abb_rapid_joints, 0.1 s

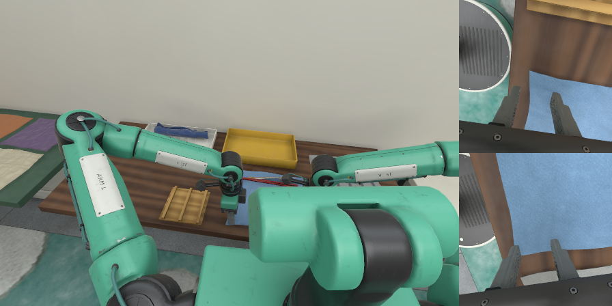R joints 121 34 -119 126 -74 64 -5, 440 -112 53, 1 5 -100, 100 -6 0, 42. L joints 117 39 -116 128 -77 66 -12, 429 123 46, -1 -8 -100, 100 -7 -1, 42. Torso joints 472. Base. Camera -68 114 698, 78 5 -62, 9 -100 4
T_ROB_R: MoveAbsJ [121.2,34.0,-119.3,125.7,-74.2,64.4,-4.5], vmax, fine, tool0;
T_ROB_R: g_MoveTo 41.8;
T_ROB_L: MoveAbsJ [117.1,38.6,-116.0,128.0,-76.7,66.4,-11.8], vmax, fine, tool0;
T_ROB_L: g_MoveTo 42.3;
Set_torso [471.5];
Set_base [0.0,0.0,0.0];

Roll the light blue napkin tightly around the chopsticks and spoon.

T_ROB_R: MoveAbsJ [120.9,35.7,-119.6,129.8,-76.3,62.6,-1.6], vmax, fine, tool0;
